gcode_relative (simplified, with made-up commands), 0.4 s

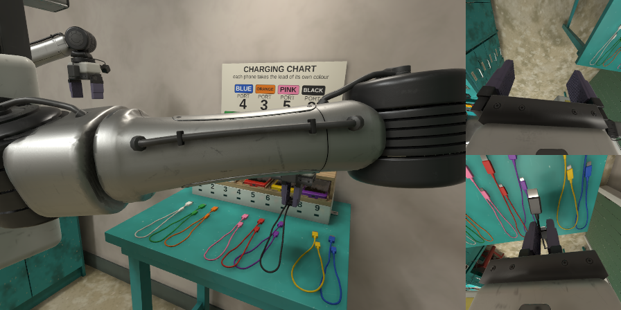R 496 -354 136, 0 1 -100, 14 -99 -1, 14. L 400 365 358, 0 0 -100, 16 -99 0, 94. Base. Camera -54 -552 383, 80 54 -24, 56 -82 3

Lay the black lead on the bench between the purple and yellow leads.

T1 G91 G1 X38.9 Y2.6 Z-81.3 A0.0 B0.0 C0.0 S12.5
